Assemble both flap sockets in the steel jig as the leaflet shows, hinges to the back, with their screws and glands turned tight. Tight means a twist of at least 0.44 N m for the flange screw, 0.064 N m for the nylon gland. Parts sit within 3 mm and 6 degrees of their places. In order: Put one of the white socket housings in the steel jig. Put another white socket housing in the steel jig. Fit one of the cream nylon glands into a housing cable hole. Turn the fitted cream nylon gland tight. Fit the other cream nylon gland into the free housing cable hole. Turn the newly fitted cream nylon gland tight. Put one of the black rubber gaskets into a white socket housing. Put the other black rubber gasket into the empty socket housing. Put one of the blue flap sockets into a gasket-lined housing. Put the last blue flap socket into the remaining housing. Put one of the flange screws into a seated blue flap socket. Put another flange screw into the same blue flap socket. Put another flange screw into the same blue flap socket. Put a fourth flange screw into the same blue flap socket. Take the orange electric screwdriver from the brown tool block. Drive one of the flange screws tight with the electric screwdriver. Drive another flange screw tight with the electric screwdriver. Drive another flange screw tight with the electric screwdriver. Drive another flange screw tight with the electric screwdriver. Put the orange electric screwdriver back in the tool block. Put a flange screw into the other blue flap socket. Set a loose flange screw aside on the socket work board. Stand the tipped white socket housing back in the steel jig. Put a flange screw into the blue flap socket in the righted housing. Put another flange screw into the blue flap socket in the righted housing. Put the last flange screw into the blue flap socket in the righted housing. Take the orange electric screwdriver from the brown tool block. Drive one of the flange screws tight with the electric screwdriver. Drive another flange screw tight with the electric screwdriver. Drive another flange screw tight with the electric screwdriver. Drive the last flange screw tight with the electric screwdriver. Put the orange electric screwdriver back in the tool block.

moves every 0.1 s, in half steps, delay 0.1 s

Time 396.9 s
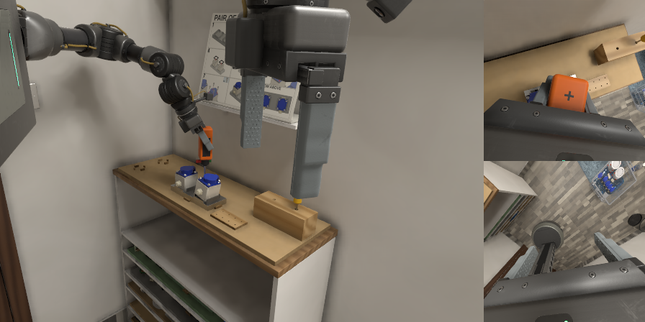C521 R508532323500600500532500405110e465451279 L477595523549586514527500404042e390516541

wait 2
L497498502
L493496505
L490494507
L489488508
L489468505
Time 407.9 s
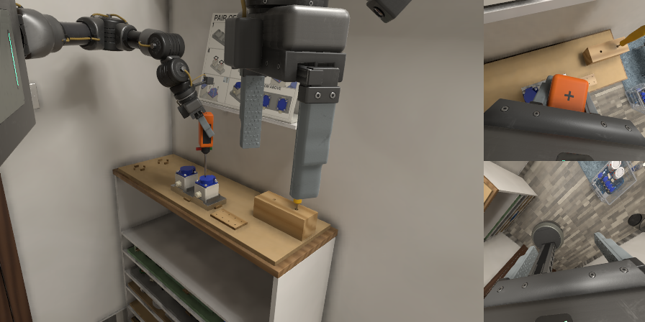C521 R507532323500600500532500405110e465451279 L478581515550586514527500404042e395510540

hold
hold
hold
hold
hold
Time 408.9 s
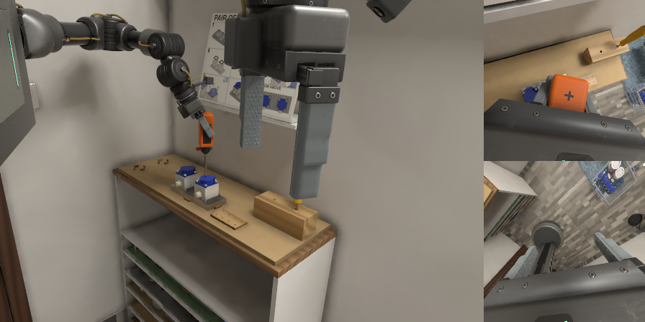C521 R507532323500600500532500405110e465451279 L478581515550586514527500404042e395510540

hold
hold
hold
hold
hold
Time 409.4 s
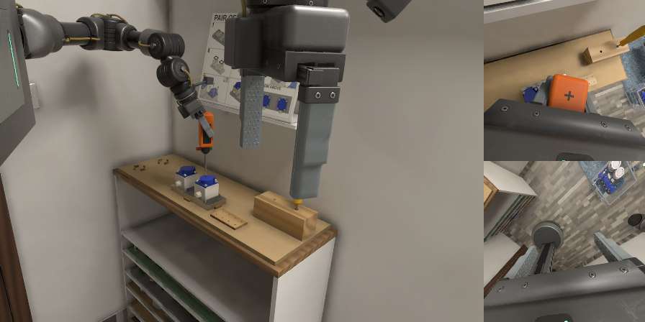C521 R507532323500600500532500405110e465451279 L478581515550586514527500404042e395510540

hold
hold
hold
hold
hold
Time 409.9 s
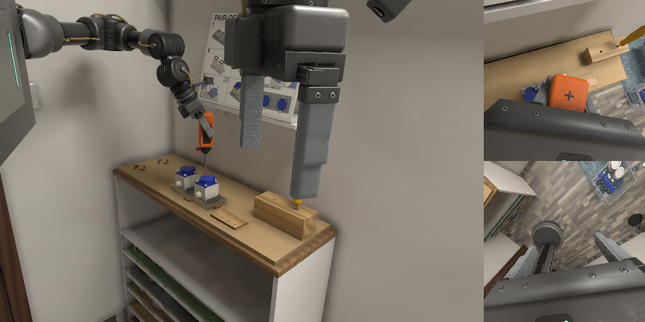C521 R507532323500600500532500405110e465451279 L478581515550586514527500404042e395510540

hold
hold
hold
hold
hold
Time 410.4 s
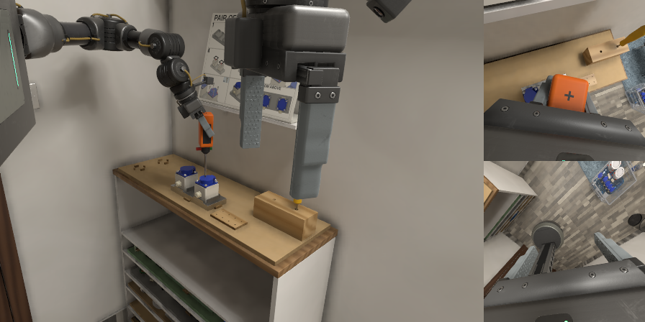C521 R507532323500600500532500405110e465451279 L478581515550586514527500404042e395510540

hold
hold
hold
hold
hold
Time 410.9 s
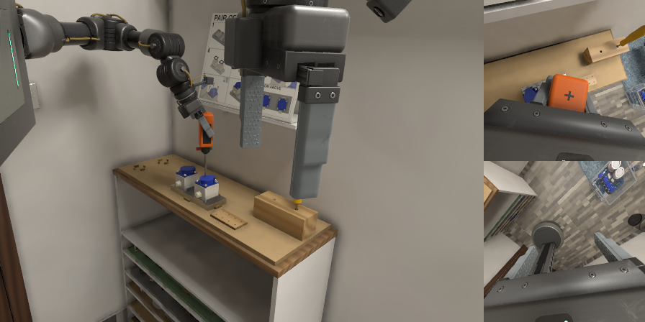C521 R507532323500600500532500405110e465451279 L478581515550586514527500404042e395510540

hold
hold
hold
hold
hold
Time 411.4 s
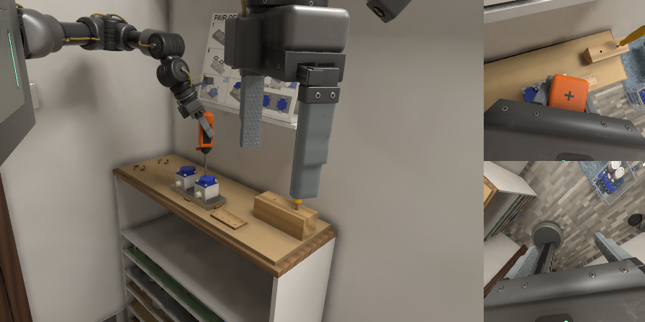C521 R507532323500600500532500405110e465451279 L478581515550586514527500404042e395510540

hold
hold
hold
hold
hold
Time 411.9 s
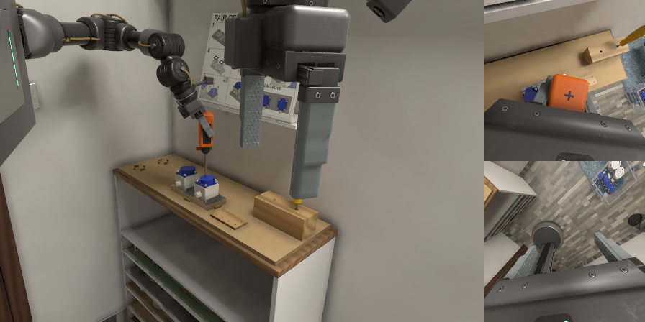C521 R507532323500600500532500405110e465451279 L478581515550586514527500404042e395510540

hold
hold
hold
hold
hold
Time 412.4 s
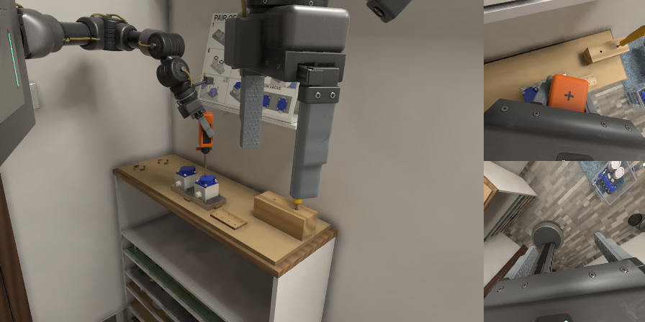C521 R507532323500600500532500405110e465451279 L478581515550586514527500404042e395510540

hold
hold
hold
hold
hold
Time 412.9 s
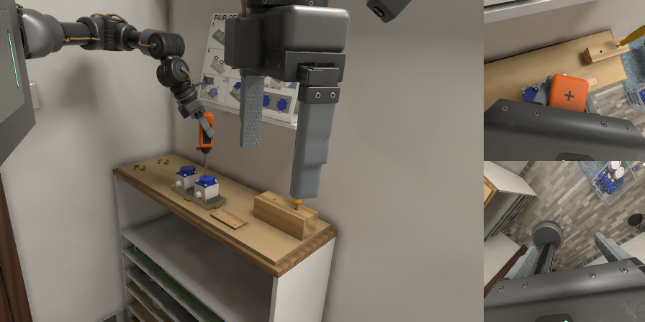C521 R507532323500600500532500405110e465451279 L478581515550586514527500404042e395510540

hold
hold
hold
hold
hold
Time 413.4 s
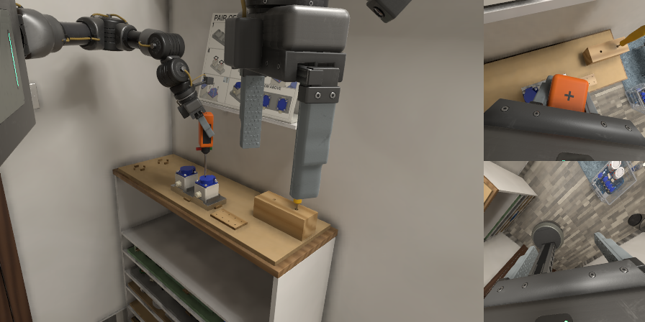C521 R507532323500600500532500405110e465451279 L478581515550586514527500404042e395510540

hold
hold
hold
hold
hold
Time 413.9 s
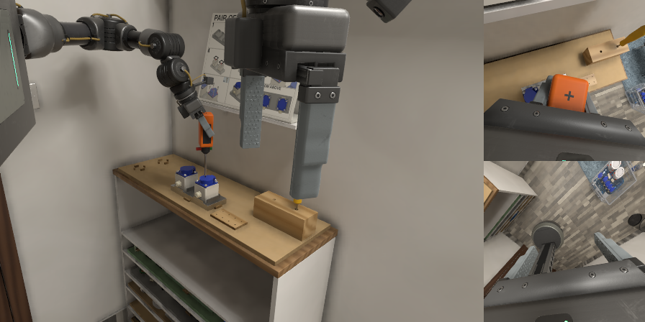C521 R507532323500600500532500405110e465451279 L478581515550586514527500404042e395510540

hold
hold
hold
hold
hold
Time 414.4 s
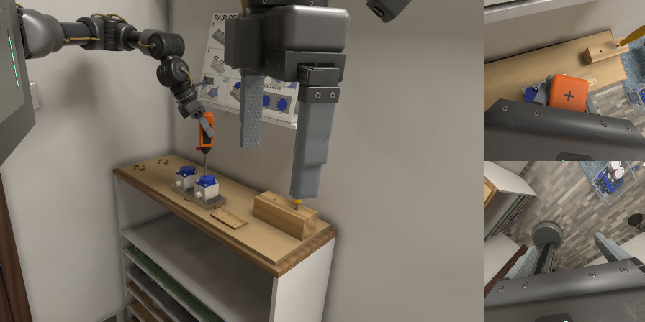C521 R507532323500600500532500405110e465451279 L478581515550586514527500404042e395510540

hold
hold
hold
hold
hold
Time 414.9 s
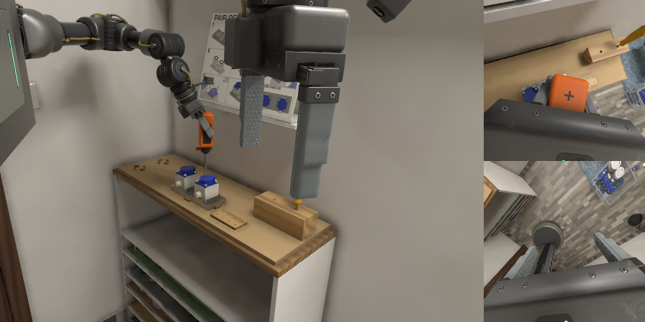C521 R507532323500600500532500405110e465451279 L478581515550586514527500404042e395510540

hold
hold
hold
hold
L498498501
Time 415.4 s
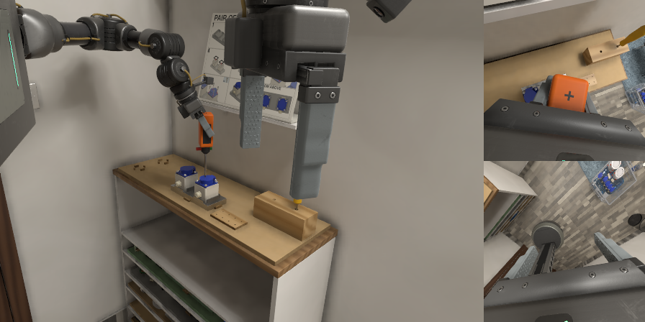C521 R507532323500600500532500405110e465451279 L478581515550586514527500404042e395510540

L498490501
L498482501
L506478501
L535492497
L564510494
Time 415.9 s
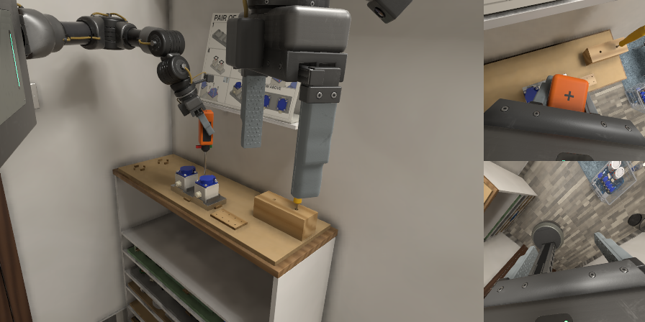C521 R508532324500600500532500405110e465451279 L478579515549586513527500404042e395509540

L556516492
hold
L504498499
L496496501
hold
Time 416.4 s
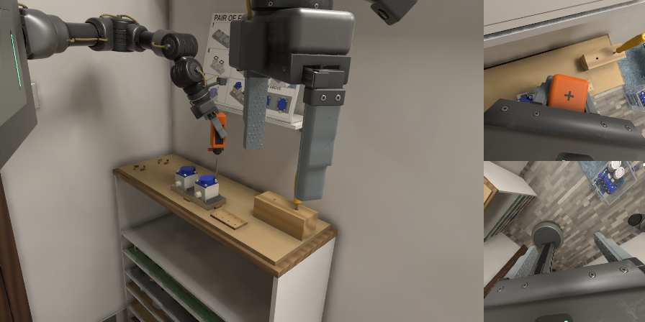C521 R508532323500600500532500405110e465451279 L488581514549586514527500404042e403510537

L497500500
L499504498
L499508498
L497506500
L497504500
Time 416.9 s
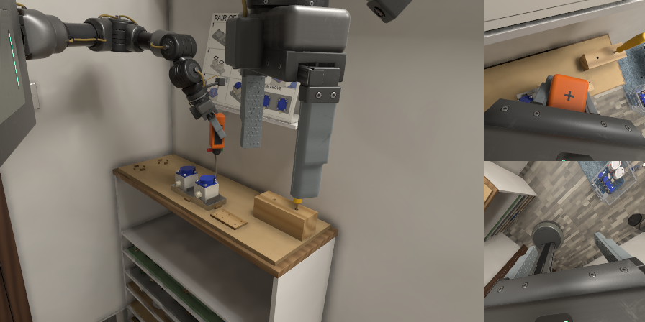C521 R508532323500600500532500405110e465451279 L487582514549586514527500404042e402510537

L497502500
L497502500
L500502500
L500504500
L500504500
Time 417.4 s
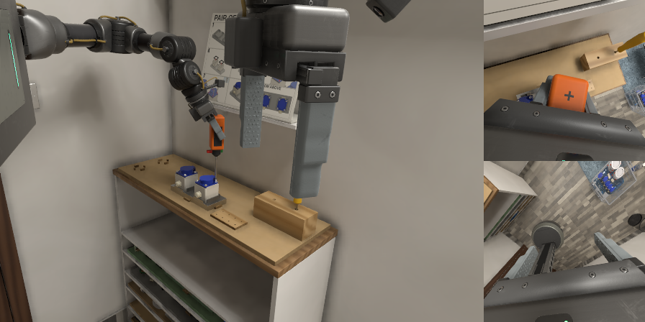C521 R508532323500600500532500405110e465451279 L487583514550586514527500404042e402511537

L499502498
L497498500
hold
hold
hold
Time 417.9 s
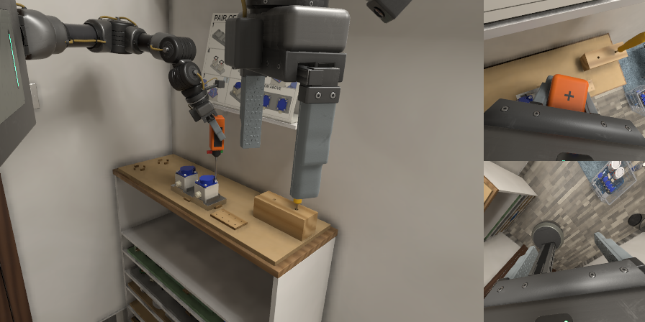C521 R508532323500600500532500405110e465451279 L487583514550586514527500404042e402511537

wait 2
L499500498
L499506498
L500512500
L500514500
L498516501500500503500
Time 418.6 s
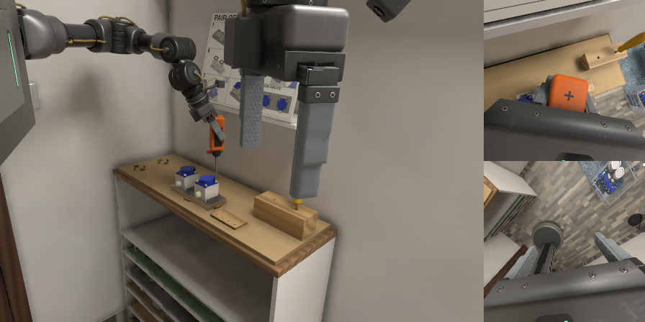C521 R507532323500600500532500405110e465451279 L487583514550586514527500404042e402511537

L498518501
hold
hold
hold
hold
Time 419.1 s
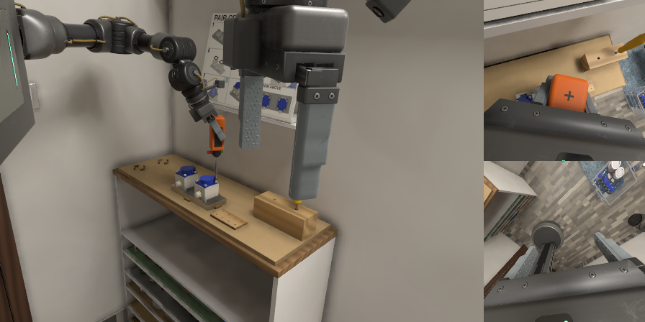C521 R507532323500600500532500405110e465451278 L487583514550585515528500404042e403512537

L498520501
hold
hold
L498518501
hold
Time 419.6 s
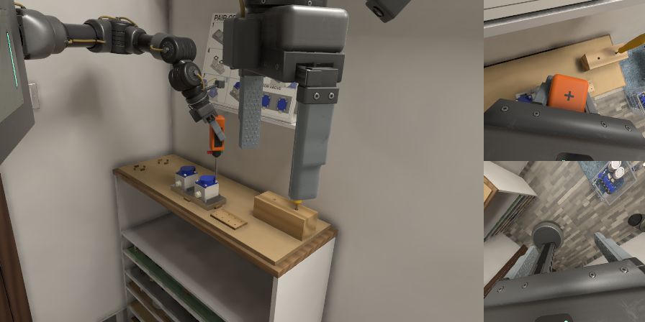C521 R507532323500600500532500405110e465451278 L487583514550586515529500404042e403512537

L498518501
L498518501
hold
hold
L498520501
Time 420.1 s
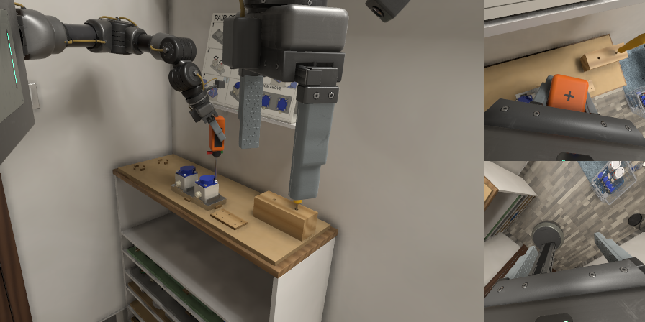C521 R507532323500600500532500405110e465451278 L487583514550586515528500404042e403512537

hold
hold
L498518501
hold
L498518501
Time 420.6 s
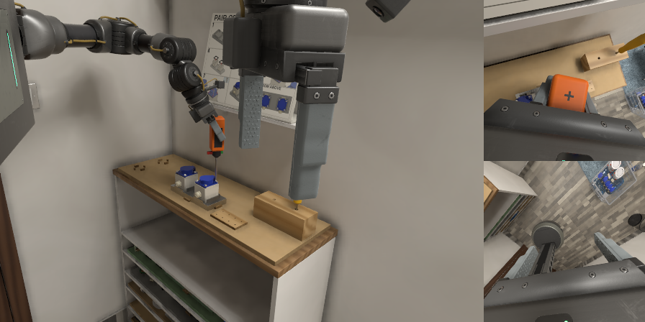C521 R507532323500600500532500405110e465451279 L487583514550586515529500404042e403512537

L498518501
L498518501
hold
L498518501
hold
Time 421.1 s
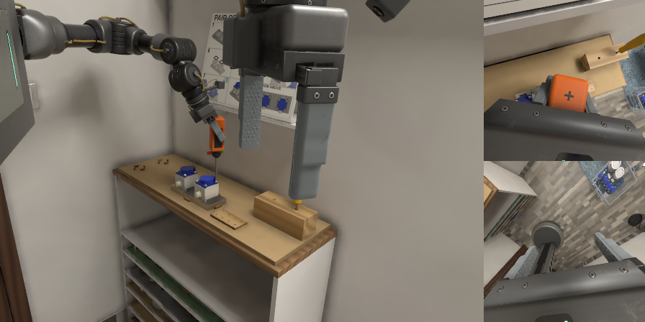C521 R507532323500600500532500405110e465451278 L487584514550586515528500404042e403512537

L498520501
hold
L498518501
hold
hold
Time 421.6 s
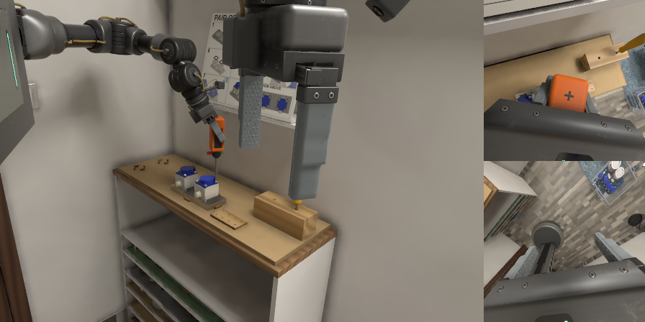C521 R507532323500600500532500405110e465451279 L487584514550586515528500404042e403512537

hold
L498518501
hold
L498518501
hold
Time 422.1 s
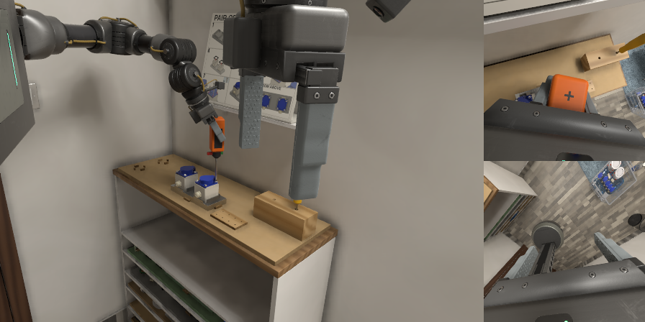C521 R507532323500600500532500405110e465451279 L487584514550586515529500404042e403512537

L498518501
L498520501
hold
L498518501
hold
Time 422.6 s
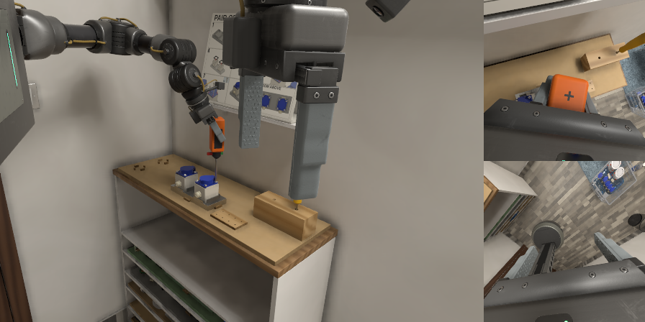C521 R507532323500600500532500405110e465451279 L487584514550586515528500404042e403512537

hold
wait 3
L498520501
hold
hold
L498516501500498503500
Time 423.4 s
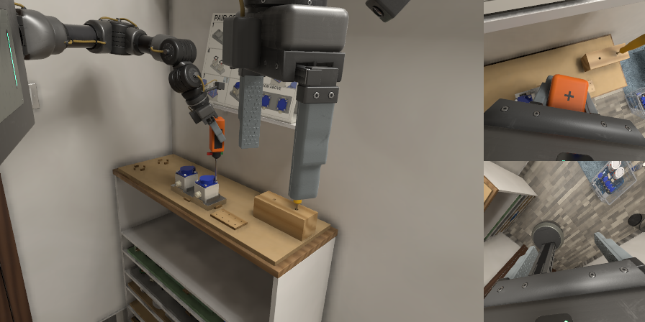C521 R507532323500600500532500405110e465451279 L487584514550586515529500404042e403512537

L498512504500488503500
L498508504500484503500
L498506504498484501500
L498504504498488501500
L498502501500492503500
